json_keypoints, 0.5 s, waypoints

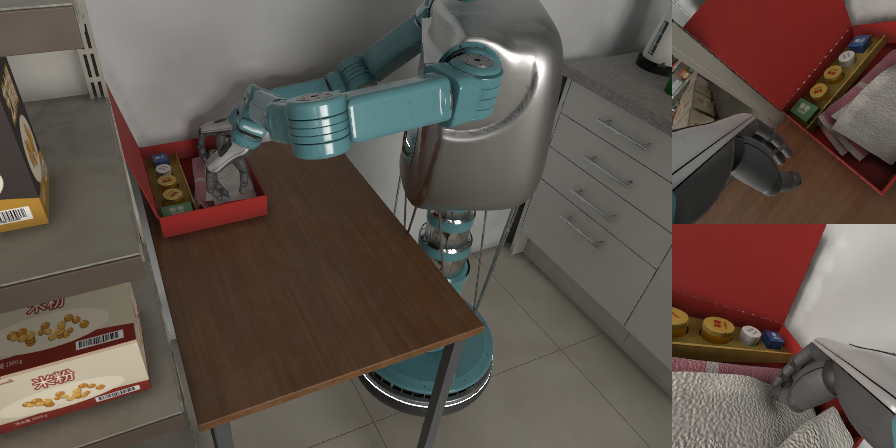R 671 -60 36, 24 17 -96, 95 -25 19, 0, tips 15 42 123, 21 53 124, 4 54 124. L 524 203 132, -16 -6 -99, -92 -35 17, 22, tips 15 -28 125, 21 -66 126, 4 -66 126. Base. Camera 222 1132 827, 6 -77 -63, -99 -11 4
{"right": {"points": [642.6, -79.8, 151.2, 661.8, -57.4, 34.4, 680.8, -62.3, 38.3], "thumb": [15.1, 42.2, 122.5], "index": [20.9, 53.1, 124.4], "middle": [4.1, 53.7, 124.4]}, "left": {"points": [543.2, 210.5, 250.3, 504.4, 195.4, 135.7, 543.6, 210.0, 128.4], "thumb": [15.1, -28.2, 124.8], "index": [21.4, -65.6, 125.5], "middle": [4.2, -65.7, 125.6]}, "base": [0.0, 0.0, 0.000]}

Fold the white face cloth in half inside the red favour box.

{"right": {"points": [641.1, -80.4, 186.1, 643.2, -53.4, 65.9, 696.2, -67.3, 76.7], "thumb": [14.9, 19.4, 124.2], "index": [20.9, 72.6, 125.5], "middle": [4.1, 69.9, 125.4]}, "left": {"points": [543.1, 210.0, 250.1, 504.3, 194.8, 135.5, 543.4, 209.5, 128.2], "thumb": [14.9, -27.8, 123.9], "middle": [3.9, -66.3, 125.7]}, "base": [-0.1, 0.0, 0.000]}
